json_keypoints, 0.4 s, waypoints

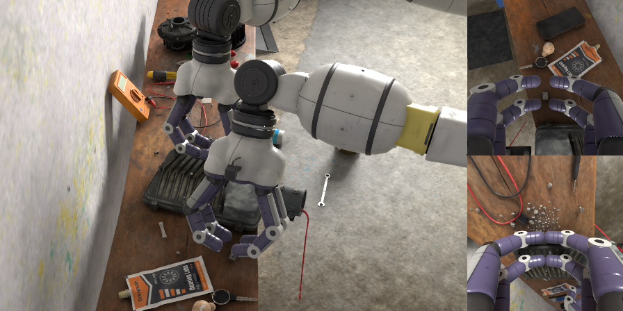R 1059 -237 22, 17 23 -96, -80 60 0, 0, tips 29 -12 210, 29 10 210, -29 11 209, -29 -11 209. L 1090 67 44, 33 42 -85, 79 -61 1, 18, tips 29 21 211, 29 -22 211, -29 -22 211, -29 22 211. Camera 1301 827 1035, -21 -70 -68, -95 30 -2
{"right": {"points": [1037.8, -264.4, 137.0, 1066.6, -242.8, 22.1, 1050.6, -230.8, 22.1], "thumb": [29.5, -12.5, 210.1], "index": [29.5, 10.2, 210.2], "middle": [-29.5, 11.1, 208.5], "ring": [-29.5, -11.2, 208.5]}, "left": {"points": [1050.9, 16.8, 145.5, 1105.2, 55.6, 44.0, 1075.2, 78.5, 43.7], "thumb": [29.5, 21.4, 210.8], "index": [29.5, -22.0, 210.8], "middle": [-29.5, -21.6, 210.7], "ring": [-29.5, 21.8, 210.6]}}

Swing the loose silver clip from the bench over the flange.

{"right": {"points": [1038.8, -263.6, 129.8, 1066.4, -243.2, 14.4, 1050.5, -231.2, 14.4], "thumb": [29.5, -10.8, 209.2], "index": [29.5, 8.2, 208.7], "middle": [-29.5, 11.1, 209.5], "ring": [-29.5, -11.0, 209.7]}, "left": {"points": [1052.2, 17.1, 124.3, 1106.1, 56.4, 22.7, 1075.9, 79.0, 22.5], "index": [29.5, -22.4, 210.8], "middle": [-29.5, -22.2, 211.0], "ring": [-29.5, 22.3, 210.7]}}
